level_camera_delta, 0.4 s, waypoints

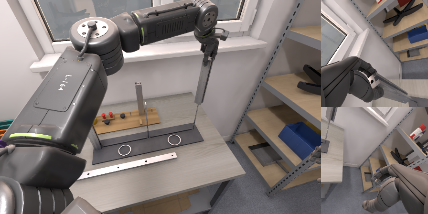R 389 368 184, -1 100 2, 45 -1 89, 46, tips 12 10 105, 20 69 106, 5 69 106, -8 34 56, -18 33 50. L 182 266 563, 0 100 1, -62 0 -78, 23, tips 12 -21 104, 19 -56 106, 6 -56 105, -8 -36 47, -18 -35 43. Base. Head 32 41. Camera 668, 0 66 75, 100 0 0

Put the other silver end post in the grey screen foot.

R500500500500500500501t500499500i500501500m500500500r500500500l500500500 L498621500500555499485t502478493i499512497m500508497r500500500l500500500 B500500500
